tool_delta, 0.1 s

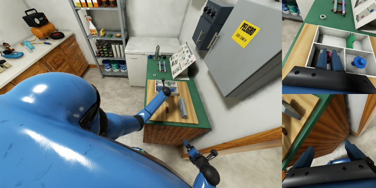R 345 735 107, 16 79 60, 70 34 -63, 94. L 204 696 617, 6 65 76, 100 0 -8, 16. Base. Camera 771, 0 79 61, 100 0 0

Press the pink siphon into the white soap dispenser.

R501500500500500500500 L499500503500499500484 B500500500
